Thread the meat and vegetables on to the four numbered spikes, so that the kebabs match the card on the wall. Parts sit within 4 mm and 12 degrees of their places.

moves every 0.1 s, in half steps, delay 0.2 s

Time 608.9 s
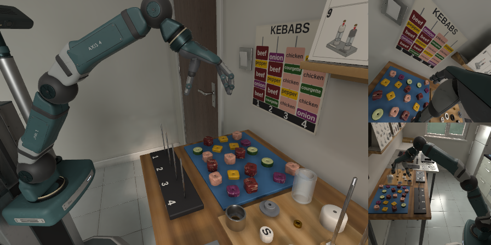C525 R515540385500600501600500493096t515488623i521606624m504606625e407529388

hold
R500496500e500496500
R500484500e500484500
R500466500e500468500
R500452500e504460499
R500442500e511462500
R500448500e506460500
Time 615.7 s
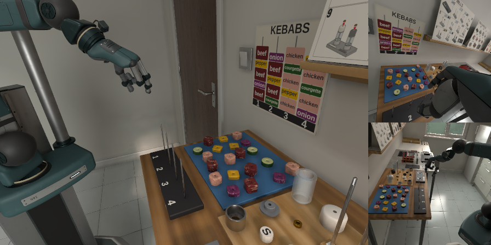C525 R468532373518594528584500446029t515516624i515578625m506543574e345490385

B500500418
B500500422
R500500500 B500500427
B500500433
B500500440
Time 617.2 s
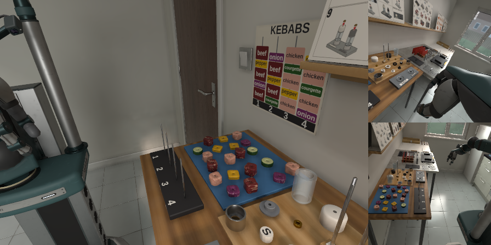C525 R441532313530594515545500411029t515516624i515578625m506543574e341490385

B554501510
R500500500 B561501511
B564501510
B563501509
B559501509
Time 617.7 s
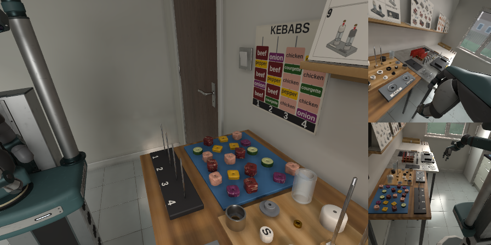C525 R455532289529594516548500412029t515516624i515578625m506543574e352490358

B552500507
B541500505
B527500505
B512500504
B502500506
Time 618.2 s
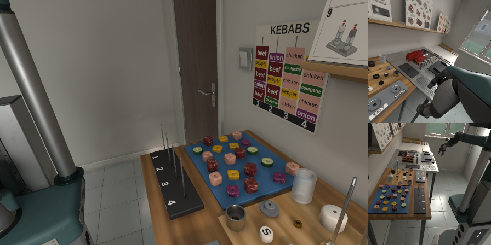C525 R466532270529594517550500413029t515516624i515578625m506543574e361490338

B499500516
B500500530
R503502499500500500500 B500500543
R502500501 B500500554
B500500563
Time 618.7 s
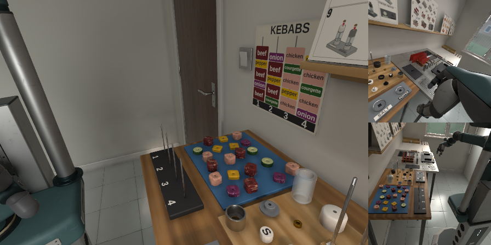C525 R471532275528594518555500417029t515516624i515578625m506543574e363490335

B500500571
B500500576
R499500502 B500500580
B500500582
B500500580
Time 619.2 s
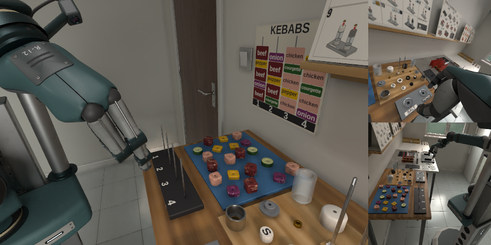C525 R484532302523594525574500432029t515516624i515578625m506543574e365490335

R500500500 B500500578
B500500573
B500500566
B500500556
B500500546
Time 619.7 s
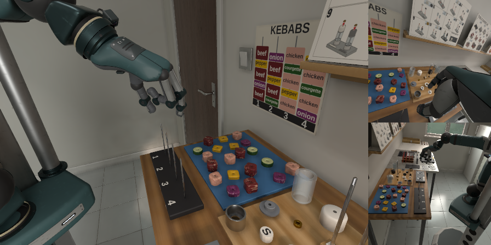C525 R491532337515594530589500455029t515516624i515578625m506543574e367490335

R501500498 B500500534
B500500521
hold
R501500498
hold
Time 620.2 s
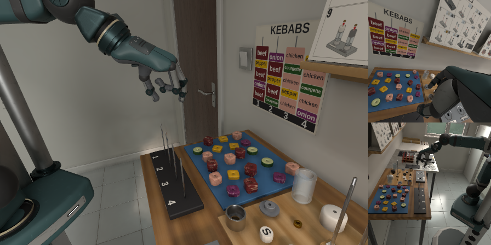C525 R490532353511594531594500467029t515516624i515578625m506543574e368490335

hold
hold
R513518511498496499500
R528540523497490501500
R541568534495486502500
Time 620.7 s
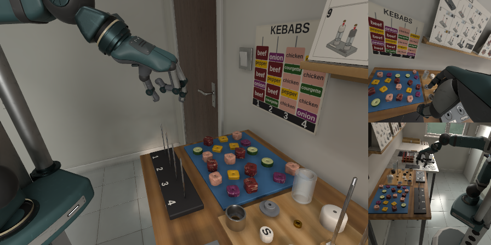C525 R491532352511594531594500467029t515516624i515578625m506543574e368490335

R547584540495484502500
R547592542494484500500
R547596542494484500500
R543598541494484500500
R544598539493486502500
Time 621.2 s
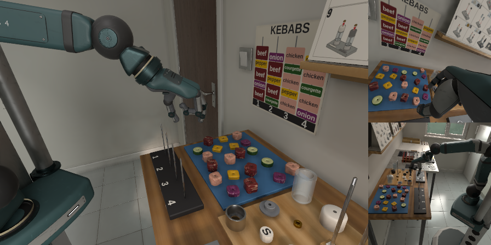C525 R501552361506596527598500479029t515516624i515578625m506543574e381489336

R542598538494486500500
R540596537494486500500
R535590534494488500500
R530580528496492499500
R521562518498494499500
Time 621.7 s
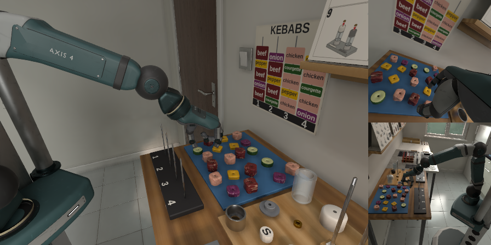C525 R512577371501598522600501492029t515516624i515578625m506543574e400492340

R511544510
R505524504
hold
hold
R498498499
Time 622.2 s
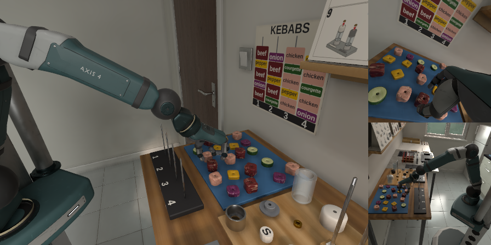C525 R516589374500598520600500496029t515516624i515578625m506543574e411496343

hold
hold
R497522501t500505500i500496500
R497540501
R499534502t500505500i500496500
Rt500504500i500496500
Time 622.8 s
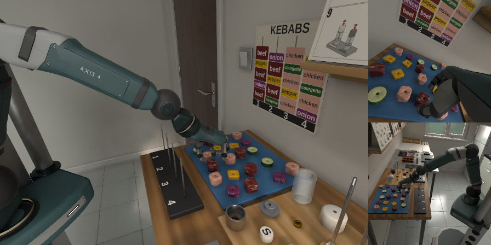C525 R516591374501598521600500496028t515517624i515577625m506543574e412496344

R498500499t500504500i500496500
Rt500504500i500496500
Rt500504500i500496500
Rt500504500i500496500
Rt500501500i500496500
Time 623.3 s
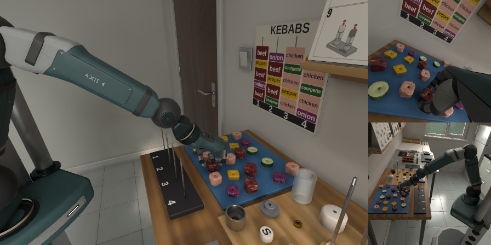C525 R515595374500598521600500496018t515524624i516571625m506543574e414497344

Rt500503499i500497499m500500499
R499496502t500506498i500495498m500500497
R494474504i500495499
R487450508501498498500t500507499i500494499m500500497
R468428518501494498500t500506499i501494499m500500497
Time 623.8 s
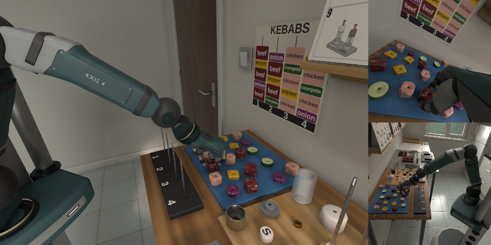C525 R515594375500598521600501496014t515526624i515568625m506543572e414497344

R449420529500490500500m500500497
R438420537499488502500m500500497
R433424540499488502500
R428430542500486500500m500500497
R424434545500486500500
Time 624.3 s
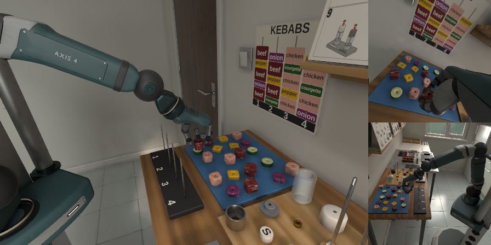C525 R504576381500598521600500503014t515527624i516568625m506544568e400492342

R421438548499484502500
R421444550499484502500m500501498
R423458549499482502500
R431474545502484501500
R449496535502488501500
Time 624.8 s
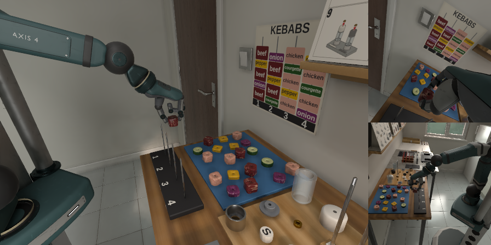C525 R485560391497598520599500516014t515527624i516568625m506544565e382489337

R469512523501492503500
R485516514499496502500
hold
hold
hold
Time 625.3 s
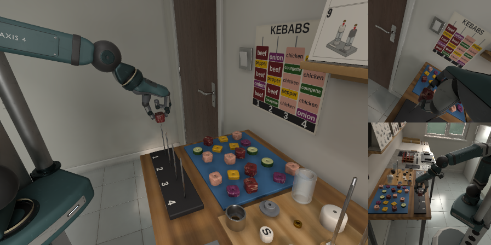C525 R476560397495598520597500524014t515527624i516568625m506545564e376489334

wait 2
R500502500
R501506498
R501510496
R501512498
R500512500
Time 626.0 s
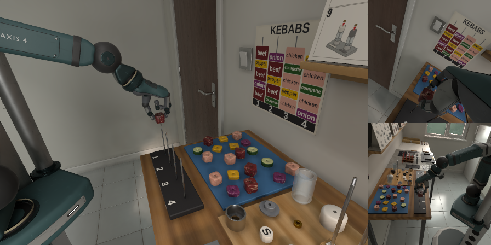C525 R476561398495598520597500524014t515527624i516568625m506545564e376489334

R498512499
R498510499
hold
hold
hold
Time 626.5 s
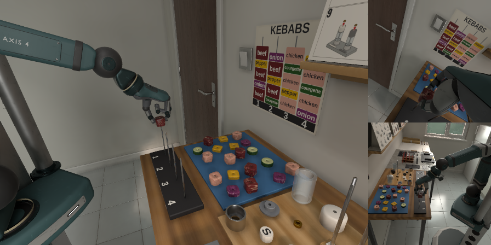C525 R476564397495598520597500524014t515527624i516568625m506545564e377489335

R501534498504506501500
R501570498510512501500
R501586498516518503500
R499580496518522502500
R499578496514518503500
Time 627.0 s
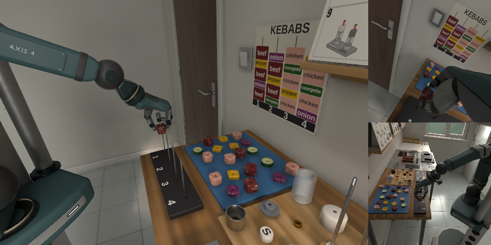C525 R476573397495597525598500519014t515527624i516568625m506545564e379489336

R499576497508510501500t502505499
R501564498
R499548497
R498526499
R500510500
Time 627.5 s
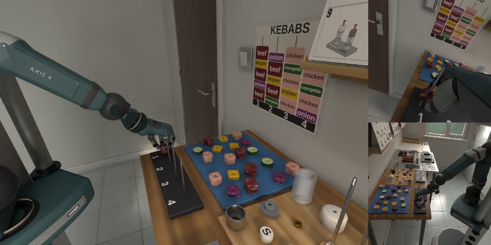C525 R476591397497594533600500508014t515527624i515568625m506545564e386489340

hold
hold
R500500500t500504499i500496499
Rt500501500i500498500
Rt500499500i500501500
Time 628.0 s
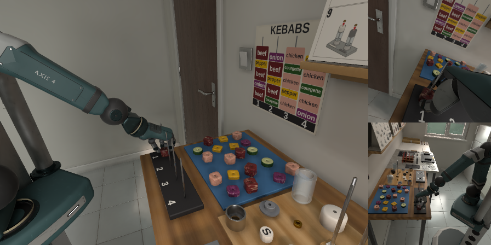C525 R476594397497594533600500508014t515527624i515568625m506545564e388490341

R500496500t500497500i500503500
R500480500t500495500i500505500
R500460500t500492500i500508500m500499505
R500434500i500505500m500500506
R500416500m500500506
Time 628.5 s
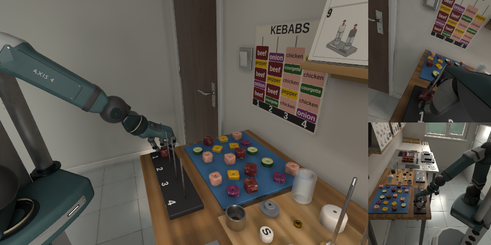C525 R476591397497594533600500508021t515523624i515573625m506544564e388490341

R500398500m500500505
R503392499m500499504
R520398490498504499500
R545414480497508501500
R573450467496512501500
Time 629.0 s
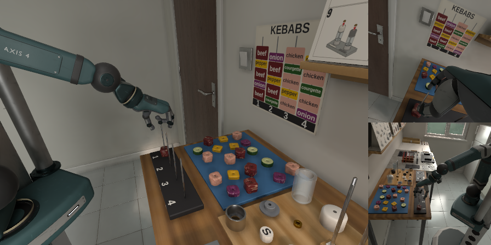C525 R476567397498594533600500508028t515517624i515576625m506543573e377489335

R593484459496512501500
R601510453496514499500
R602522451496512499500
R601530449494512498500
R601536449494510498500
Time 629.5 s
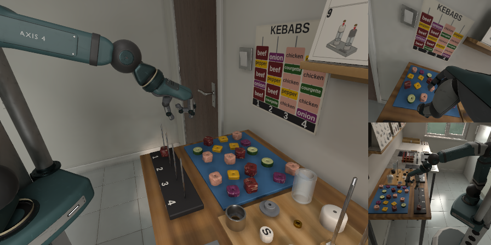C525 R497560388500595530600501497027t515517624i515576625m506543574e385489338

R598540450494508498500
R596544451496508501500
R596546451496508501500
R595548453496506499500
R595550453494504498500
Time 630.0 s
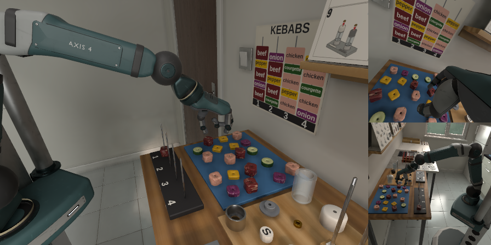C525 R522569376502597526599501490027t515517624i515576625m506543574e407494343

R593554452494504498500
R593556454496504499500
R589556457496504499500
R582554459498504499500
R572550464499506497500
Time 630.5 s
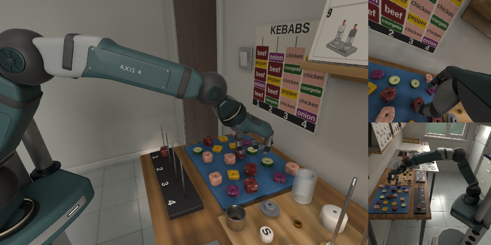C525 R546582365502598521599501485027t515517624i515576625m506543574e429505343

R552540474
R534530482501504498500
R517518489
hold
R501500498
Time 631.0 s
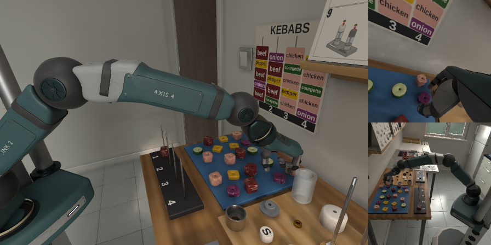C525 R560592359503598521598501482027t515517624i515576625m506543574e443518342

hold
R500502500t500505500i500495500
R500516500
R500528500i500495500
R500524500t500504500i500495500
Ri500495500
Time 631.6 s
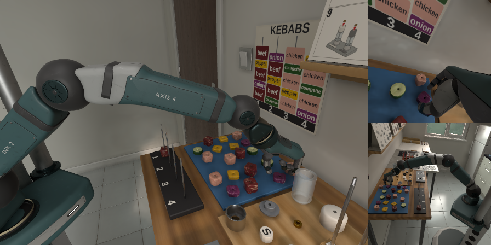C525 R560594358504598521598500482022t515520624i515573625m506543574e444520342

Rt500504500i500495500
Rt500501500i500499500
Rt500504499i500496499m500500499
Rt501506499i501494499m500500497
Rt501507499i501493499
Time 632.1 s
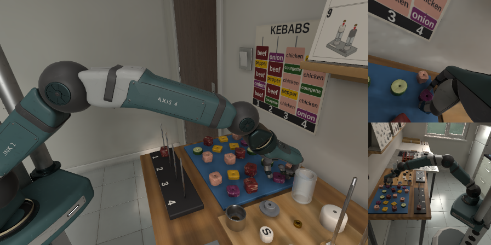C525 R560597358504598521598500482017t515523624i515569626m506543574e445520342

Rm500500497
R497496501t500507499i500493498m500500497
R485480507500498500500m500500497
R465462515500496500500m500500497
R439448527500494500500
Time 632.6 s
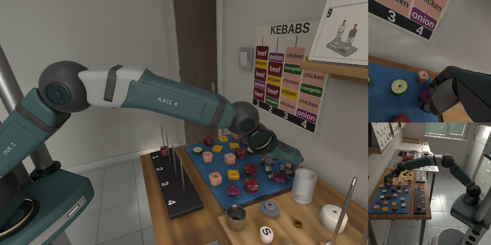C525 R560597358504598521598500482016t515524624i515567626m506543569e445520342

R418444539500492500500i501494499m500501498
R408446544500490500500
R406450545499490502500
R406452545499490502500
R405452547499488502500
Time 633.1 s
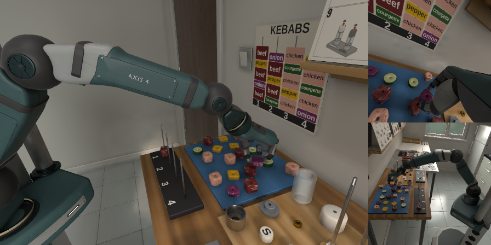C525 R544585366504598521599499487016t515525624i515567625m507544566e430506343

R402454548499488502500
R402456548499488502500
R404456549501488503500
R404458551499486502500
R401460552499484502500
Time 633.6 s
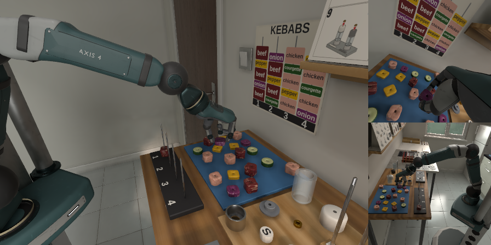C525 R520573377501598521600499497016t515525624i515567625m507544566e409495343

R399462551499484502500
R399464551499482502500
R399468551499482502500
R409476548500482500500
R419486543502484501500
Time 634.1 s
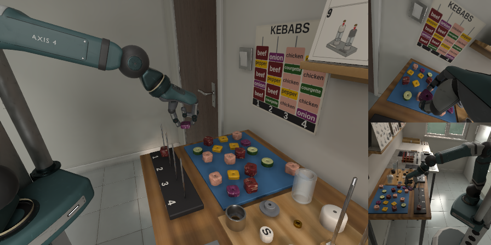C525 R495563388498598520599500511016t515525624i515567625m507544566e388490339

R439502534501488503500
R460514524499492502500
R480512514499494502500
hold
R497500503
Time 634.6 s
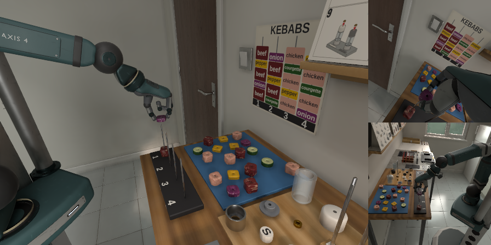C525 R477561397496598520597500523016t515525624i515567625m507544566e377489335

hold
hold
hold
R502504501
R503508499
R501516498
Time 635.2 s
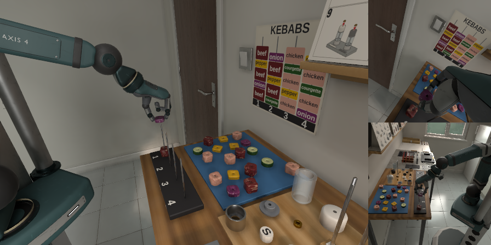C525 R476562398495598520597500524016t515525624i515567625m507544566e377489335

R500524500502502501500
R500538500504504499500
R501552498506508500500
R499562497510514501500
R499566496516520503500
